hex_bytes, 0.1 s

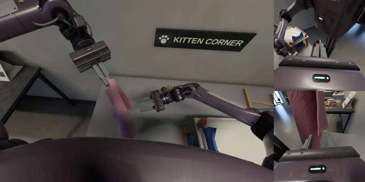R 24 581 257, -94 30 -18, -19 -1 98, 46. L -91 280 206, 55 37 -75, -81 0 -59, 3. Base. Camera 879, 0 85 52, 100 0 0

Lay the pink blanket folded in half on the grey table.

7FE7EE84E7CE824817948800800800800800800FFE800800800
